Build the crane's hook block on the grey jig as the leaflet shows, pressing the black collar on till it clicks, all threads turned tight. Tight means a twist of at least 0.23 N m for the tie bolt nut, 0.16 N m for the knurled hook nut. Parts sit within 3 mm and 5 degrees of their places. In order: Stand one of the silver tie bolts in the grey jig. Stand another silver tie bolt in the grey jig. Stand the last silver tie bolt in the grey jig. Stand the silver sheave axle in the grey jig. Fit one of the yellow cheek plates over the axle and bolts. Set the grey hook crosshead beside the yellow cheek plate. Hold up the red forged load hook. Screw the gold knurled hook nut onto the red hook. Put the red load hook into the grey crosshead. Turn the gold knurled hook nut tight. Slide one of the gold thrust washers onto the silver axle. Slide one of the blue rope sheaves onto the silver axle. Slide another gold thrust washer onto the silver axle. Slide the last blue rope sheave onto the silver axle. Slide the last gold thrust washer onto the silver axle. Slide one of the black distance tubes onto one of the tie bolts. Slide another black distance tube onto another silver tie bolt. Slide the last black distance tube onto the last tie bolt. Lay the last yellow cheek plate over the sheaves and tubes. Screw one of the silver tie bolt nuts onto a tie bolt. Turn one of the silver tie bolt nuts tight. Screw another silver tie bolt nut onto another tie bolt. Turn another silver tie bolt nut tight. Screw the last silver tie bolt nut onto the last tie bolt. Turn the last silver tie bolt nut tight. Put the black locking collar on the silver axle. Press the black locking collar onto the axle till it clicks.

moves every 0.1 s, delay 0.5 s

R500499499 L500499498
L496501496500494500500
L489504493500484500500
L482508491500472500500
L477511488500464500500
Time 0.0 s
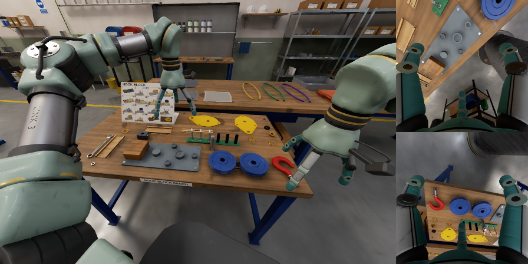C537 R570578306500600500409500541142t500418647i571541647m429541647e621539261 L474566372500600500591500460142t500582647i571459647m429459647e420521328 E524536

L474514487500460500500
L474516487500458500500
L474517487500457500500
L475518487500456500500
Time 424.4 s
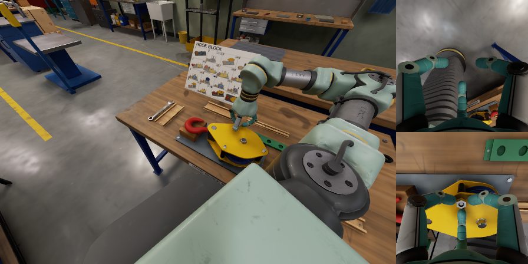C550 R542612346500600500555500417026t500479633i518510632m482510632e608556324 L357581244500600500432500573057t500536638i532482638m468482638e367533175 E463550

R500499500500424500500e500500501
R500499501500425500500
R500499501500425500500
R500499501500425500500
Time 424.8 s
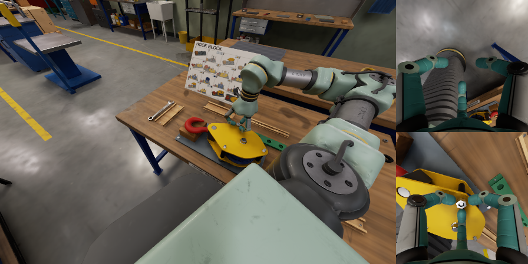C550 R542611347500600500598500483026t500479633i518510632m482510632e609555324 L357581244500600500432500573057t500536638i532482638m468482638e367533175 E463550

R500499500500428501500
R500499500500447500500
R500498499500469500500
hold
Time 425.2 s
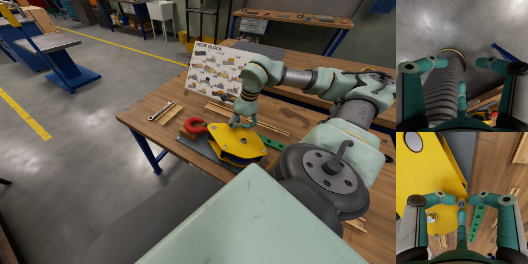C550 R542611347500600500580500560026t500479633i518510632m482510632e609555324 L357581244500600500432500573057t500536638i532482638m468482638e367533175 E463550

hold
hold
hold
R500499499t500505500i496498500m504498500
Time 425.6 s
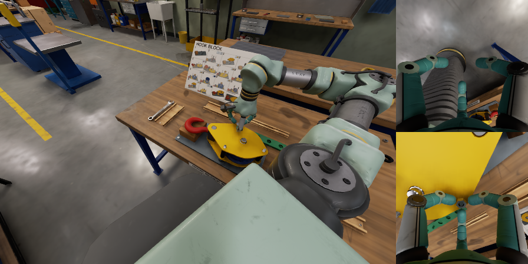C550 R542612347500600500516500599026t500479633i518510632m482510632e608555324 L357581244500600500432500573057t500536638i532482638m468482638e367533175 E463550

R499499498500504500500
R499499498500523500500t500505500m504498500
R500499498500545500500t500504500i496498500m504498500
R501499499500563500500t500499500i496498500m504498500
R501499499500571500500i496498500m500500501
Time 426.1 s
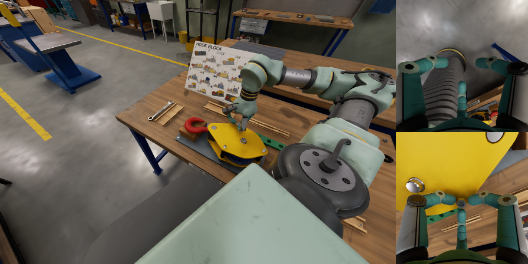C550 R542611347500600500505500600026t500479633i518510632m482510632e608555324 L357581244500600500432500573057t500536638i532482638m468482638e367533175 E463550

R501499499500574500500t500502498i498499498m502498498
R501500499500575500500t500507496i494497495m507496495
R501500498500575500500t500510494i490495492m512493491
R501499498501575500500t500509495i489494492m512492491
